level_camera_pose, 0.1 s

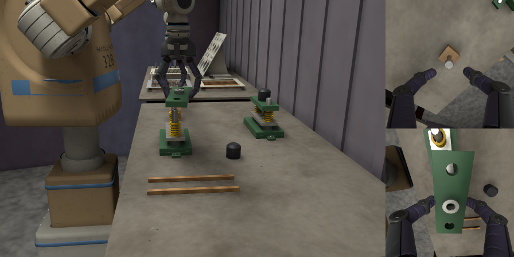R -38 192 940, 0 100 0, 100 0 -8, 47, tips 0 -30 145, 0 33 146. L -68 235 1276, 0 100 0, -69 0 -72, 46, tips 0 31 146, 0 -31 146. Base. Camera 360, 0 30 95, 100 0 0
R491548485500600500600500492047t500500500i500500500 L483559569500600500431500428046t500500500i500500500 B500500500

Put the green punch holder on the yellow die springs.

R488548494500600500600500503032t500534486i500451476 Li500499500
